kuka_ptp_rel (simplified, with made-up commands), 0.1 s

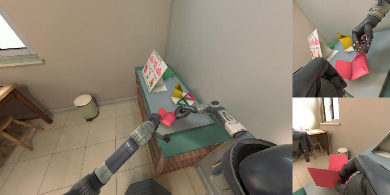R joints 79 56 -86 61 126 -77 -53, 452 -321 96, -16 69 -71, 85 47 26, 0, tips 15 40 123, 24 51 125, 6 52 125, -10 40 62, -21 39 56. L joints -10 23 -50 96 -5 -59 33, 424 -172 114, 22 -26 -94, -77 54 -33, 0, tips 21 -44 80, 17 -48 125, 6 -43 75, -10 -40 66, -22 -39 59. Torso joints 589. Base. Camera 113 -22 674, 70 -17 -70, -23 -97 0

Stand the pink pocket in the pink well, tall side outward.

R: GRIP(0.3)
R: SET_little({little_x -0.7, little_y 0.1, little_z -1.2})
